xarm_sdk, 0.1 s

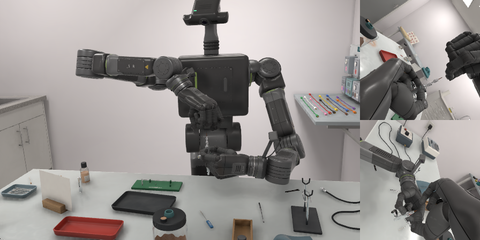R 441 -41 230, 4 6 -100, 50 87 7, 9, tips 18 30 106, 18 64 108, 6 44 74, -10 40 66, -22 38 59. L 433 -49 173, -67 -72 18, -73 68 0, 0, tips 18 -35 106, 19 -55 108, 7 -45 63, -10 -43 56, -22 -42 51. Base. Camera 1378 -68 502, -97 -5 -24, -4 100 -4
right.set_servo_cartesian([440.7, -40.7, 230.1, 176.0, 0.1, 150.1])
right.set_gripper_position(80)
right.move_thumb(17.6, 29.9, 106.5)
right.move_index(17.9, 64.2, 108.1)
right.move_middle(6.1, 43.7, 74.2)
right.move_ring(-9.6, 40.0, 65.8)
right.move_little(-21.6, 38.4, 59.1)
left.set_servo_cartesian([433.4, -49.0, 172.6, 0.5, -79.7, 46.6])
left.set_gripper_position(0)
left.move_thumb(18.0, -35.1, 106.0)
left.move_index(18.9, -54.6, 107.8)
left.move_middle(6.6, -45.3, 62.9)
left.move_ring(-10.0, -42.7, 55.9)
left.move_little(-22.0, -41.6, 50.5)
base.move(0.0, 0.0, 0.0)

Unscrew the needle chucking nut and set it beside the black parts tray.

right.set_servo_cartesian([441.0, -41.1, 229.1, 176.1, -0.4, 143.1])
right.set_gripper_position(51)
right.move_thumb(17.6, 31.9, 105.5)
right.move_index(17.9, 61.2, 107.2)
right.move_middle(5.7, 43.8, 73.6)
right.move_ring(-9.7, 40.7, 65.5)
right.move_little(-21.3, 38.6, 58.5)
left.set_servo_cartesian([433.4, -48.9, 172.8, 0.2, -79.7, 46.9])
left.move_thumb(19.9, -54.9, 94.1)
left.move_index(24.0, -33.7, 88.7)
left.move_middle(6.6, -45.4, 63.0)
left.move_ring(-10.5, -42.2, 56.5)
left.move_little(-21.5, -41.6, 50.9)
